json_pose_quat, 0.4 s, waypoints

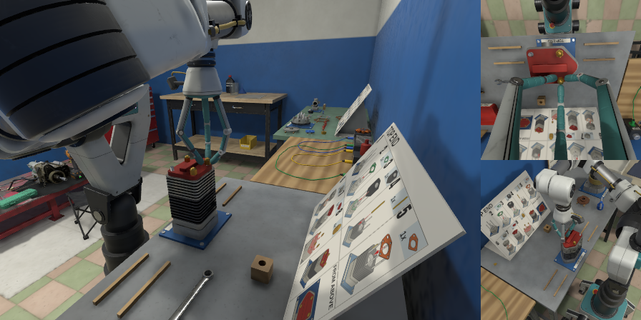R 326 13 188, -1 -1 -100, 55 84 -1, 17, tips 0 -16 199, 13 8 199, -13 7 199. Camera 612 -451 392, -37 86 -36, 92 39 -2
{"arm": {"position": [0.326, 0.013, 0.188], "rotation": [0.001, -0.287, -0.958, 0.005], "gripper": 0.017, "thumb": [0.000, -0.016, 0.199], "index": [0.013, 0.008, 0.199], "middle": [-0.013, 0.007, 0.199]}}

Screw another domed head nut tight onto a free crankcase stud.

{"arm": {"position": [0.326, 0.013, 0.185], "rotation": [0.002, -0.188, -0.982, 0.004], "gripper": 0.018, "thumb": [0.000, -0.015, 0.199], "index": [0.012, 0.008, 0.199], "middle": [-0.012, 0.007, 0.199]}}
